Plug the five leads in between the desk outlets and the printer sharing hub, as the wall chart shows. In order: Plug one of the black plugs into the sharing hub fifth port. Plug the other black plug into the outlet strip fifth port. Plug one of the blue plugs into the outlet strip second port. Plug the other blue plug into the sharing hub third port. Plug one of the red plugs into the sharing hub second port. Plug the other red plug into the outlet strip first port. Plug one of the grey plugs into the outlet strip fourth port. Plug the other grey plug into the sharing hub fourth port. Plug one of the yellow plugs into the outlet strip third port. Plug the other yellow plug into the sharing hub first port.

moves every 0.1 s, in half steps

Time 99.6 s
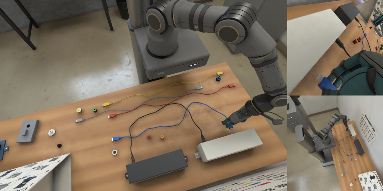C560 R583678307499600500403499476012t513527604i518552605m504552605e560578348

R500518488
Rm500493497
R498500498
hold
hold
R499498492
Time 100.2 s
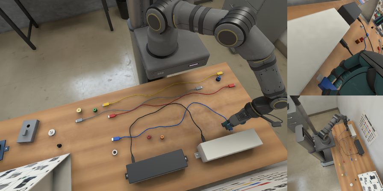C560 R583680306500600500403500476012t513527604i518551605m503552605e560580347

R501498484
R502500480
R501500482
R500500488
R501498492
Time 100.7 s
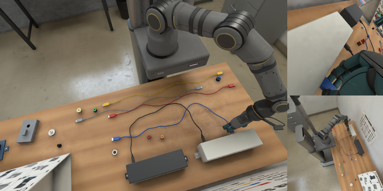C560 R584680303500600500403500476012t513527604i518551605m503552605e560583346

R505496495
R507494497
R507494497e507502507
R507496497
R503500494
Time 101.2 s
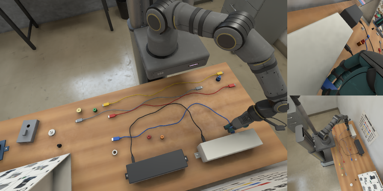C560 R585679302499600500403499476012t513528604i518552605m503552605e560583347

R499502492
hold
hold
hold
R499500494498502500500t503519493i499486494m501492496
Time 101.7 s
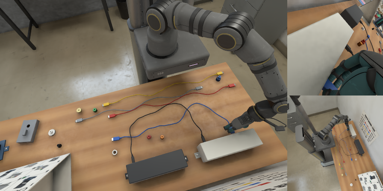C560 R585679302499600500403499476012t512528604i518552605m503552605e560584347

R501500494498504500500t504529486i499479490m501488494
R501500494500506498500t505532483i499477489m501487493e494508491
R501500492500506498500t505533483m501487494e492510488
R502498490500508500500e490514488
R505498487498508500500e495516493
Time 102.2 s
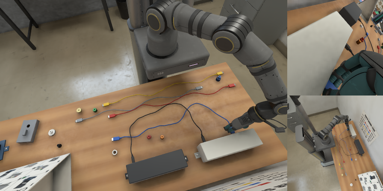C560 R585680302499600500402500480011t512528604i516551605m505551604e559585346

R507498485498508500500
R507500483
R505500483
R504500480498502498500
R503500482
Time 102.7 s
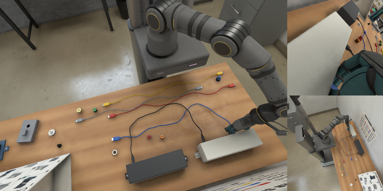C560 R585680300499600500401499484011t511529604i516552605m505552605e559589345

R503498484
R503498486t509531483m499485493
R503498486
hold
hold
R501498492500496500500t510526488i500482492m501488494
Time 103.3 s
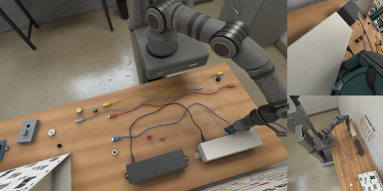C560 R585680300499600500401499485011t509529603i516551605m503553605e559589345

R499498496500494500500t510521492i501485495m501490496
R497498504498492498500t510517494i502487496m501491497
R494498509498492498500t509515495i502489497m500492497
Rt507514495i500490496
R497498504500496500500t505513496i500492497
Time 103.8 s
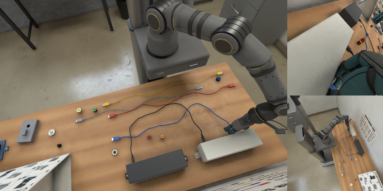C560 R585679301500600500402500480012t513527604i518551605m503552605e559585345

Rt504512496m500494497
Ri499493498m500495498
Rt503512497i499494498
Rt503511497
hold
R498498502
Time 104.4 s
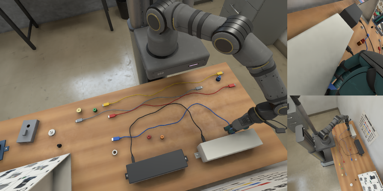C560 R584679301500600500402500479013t514526605i518551605m503552605e559585345

hold
Rt502511497
R498498502
Ri500494498
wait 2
R498498498t501505499i500497499m500498499
R499498496t499500500i499500500m500499500
Rt500499500i500501500m500501500
R501496496t501500500
